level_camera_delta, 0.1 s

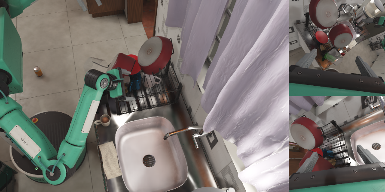R -27 915 620, 57 73 38, 19 34 -92, 110. L -225 819 1030, 47 68 -56, -46 -36 -81, 110. Camera 2192, 3 85 53, 100 -4 0

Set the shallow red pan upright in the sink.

R523516545491504499500 L500500500500500500500
